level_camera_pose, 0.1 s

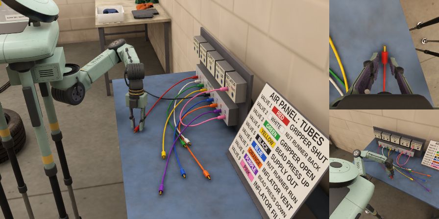R -149 777 1262, -3 99 -10, -96 -1 27, 28. Base. Camera 800, -2 49 87, 100 4 0
R463694565497599490404499527028 B500500500

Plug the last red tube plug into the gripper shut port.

R463695565497599490404500526028
